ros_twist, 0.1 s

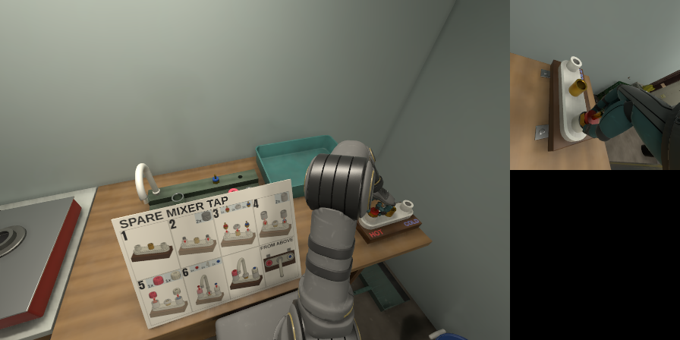R 297 -357 93, 2 0 -100, -71 -71 -1, 11, tips 10 23 104, 12 55 105, 5 38 53. Base. Camera 18 134 656, 70 -22 -68, -30 -95 0

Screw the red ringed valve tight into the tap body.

twist: {linear: {x: 0.007, y: 0.005, z: -0.001}, angular: {x: -0.05, y: -0.06, z: -0.97}}
gripper: {position: 0.000}
thumb: {thumb_x: 0.000, thumb_y: 0.000, thumb_z: 0.000}
index: {index_x: 0.000, index_y: 0.000, index_z: 0.000}
middle: {middle_x: 0.000, middle_y: 0.000, middle_z: 0.000}
cmd_vel: {linear: {x: 0.000, y: 0.000}, angular: {z: 0.00}}
